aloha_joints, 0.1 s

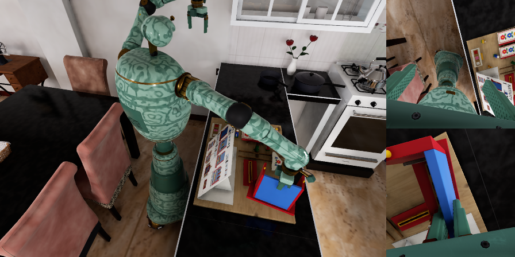R joints 55 115 -103 74 -74 65 0, 49 -741 235, -2 3 -100, -95 -31 1, 10. L joints 139 12 -108 68 -91 128 -172, 425 70 654, 4 0 -100, 0 -100 0, 110. Torso joints 565. Base. Camera -599 -796 1071, 55 49 -68, 66 -75 -1
[2.434, 0.215, -1.880, 1.183, -1.595, 2.229, -3.008, 1.00, 0.955, 2.008, -1.796, 1.284, -1.298, 1.126, 0.000, 0.09, 0.565, 0.000, 0.000, 0.000]

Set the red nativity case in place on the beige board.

[2.435, 0.219, -1.880, 1.187, -1.595, 2.228, -3.007, 1.00, 1.006, 1.967, -1.869, 1.208, -1.265, 1.079, -0.178, 0.00, 0.565, 0.000, 0.000, 0.000]
